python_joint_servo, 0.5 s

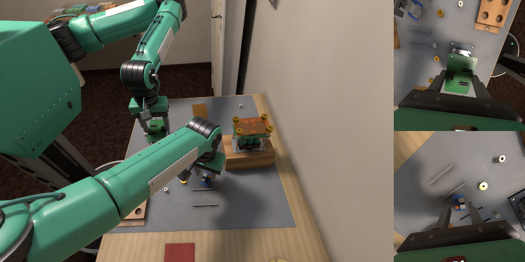R joints 95 13 -111 81 -82 71 167, 629 -2 39, 0 1 -100, -98 18 0, 42. L joints 100 34 -101 125 93 -81 14, 436 94 121, 0 0 -100, -97 -26 0, 65. Torso joints 577. Base. Camera 707 -286 592, -21 63 -75, 97 24 -7
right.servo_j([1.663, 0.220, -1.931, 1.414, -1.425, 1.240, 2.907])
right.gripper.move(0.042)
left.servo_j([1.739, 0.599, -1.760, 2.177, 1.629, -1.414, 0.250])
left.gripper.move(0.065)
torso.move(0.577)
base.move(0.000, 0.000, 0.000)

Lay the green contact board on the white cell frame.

left.servo_j([1.717, 0.596, -1.774, 2.176, 1.600, -1.402, 0.255])
left.gripper.move(0.055)
